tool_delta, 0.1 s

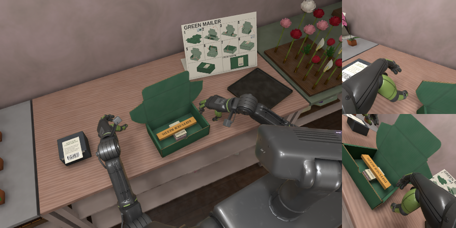R 119 875 645, -19 97 16, -78 -25 58, 50, tips 15 14 124, 24 79 125, 7 79 125, -9 40 66, -21 39 60. L -274 818 581, 32 66 68, 86 9 -49, 58, tips 15 -10 124, 24 -83 125, 7 -84 125, -10 -41 66, -21 -39 59. Base. Camera 1806, -5 80 60, 100 6 0

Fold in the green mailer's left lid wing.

R501500501499501500499t500501500i500500500m500500500r500500500l500500500 L508481507504509486501t500501500i500500500m500500500r500500500l500500500 B500500500
